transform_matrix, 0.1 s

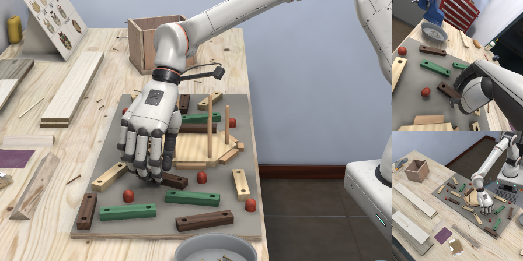R 657 -44 49, 0 -1 -100, 58 81 0, 33, tips 21 39 176, 30 94 178, 6 94 178, -18 95 173, -39 98 155. Base. Camera 829 1246 736, -18 -89 -42, -98 20 -1
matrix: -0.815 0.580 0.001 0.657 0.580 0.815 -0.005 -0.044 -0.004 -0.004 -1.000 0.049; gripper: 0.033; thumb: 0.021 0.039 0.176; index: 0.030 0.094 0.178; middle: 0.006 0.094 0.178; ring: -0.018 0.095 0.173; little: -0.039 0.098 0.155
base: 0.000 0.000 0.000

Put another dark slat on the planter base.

matrix: -0.815 0.580 0.002 0.657 0.580 0.815 -0.004 -0.044 -0.004 -0.002 -1.000 0.036; gripper: 0.029; thumb: 0.022 0.044 0.176; index: 0.030 0.091 0.178; middle: 0.006 0.092 0.178; ring: -0.018 0.089 0.173; little: -0.039 0.092 0.155
